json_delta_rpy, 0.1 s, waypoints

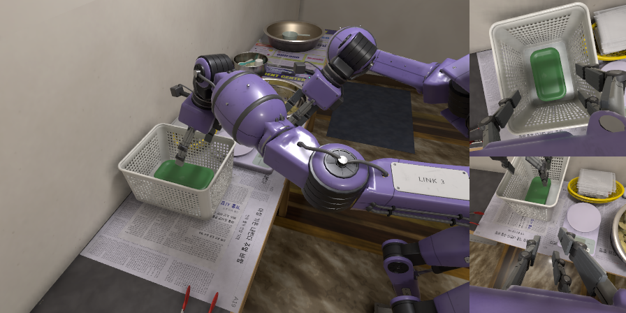R 585 -89 219, 57 12 -81, -7 -98 -20, 33. L 829 3 178, 33 -5 -94, -15 -99 0, 112. Camera 577 643 722, 15 -75 -65, -98 -19 -1

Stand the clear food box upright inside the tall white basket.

{"right": {"position": {"x": -0.2, "y": -0.1, "z": 0.5}, "rotation": {"roll": -0.1, "pitch": 0.0, "yaw": 0.0}}, "left": {"position": {"x": -13.2, "y": 4.2, "z": 22.0}, "rotation": {"roll": -0.1, "pitch": -0.7, "yaw": -0.1}}}
